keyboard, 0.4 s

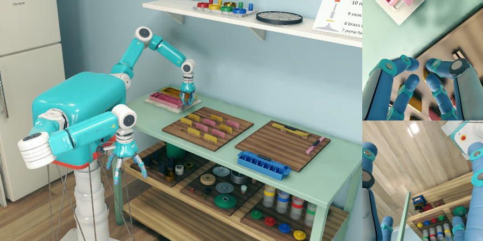R -178 801 1210, 0 100 0, 36 0 93, 126, tips 0 -73 123, 72 0 123, 0 72 123, -72 0 123. L 53 917 2086, -1 100 0, 56 1 83, 17, tips 0 15 123, 15 0 123, 0 -15 123, -15 0 123. Base. Camera 1006, 1 44 90, 100 -2 0

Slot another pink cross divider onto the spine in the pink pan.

L> d52 f1 s55 q15
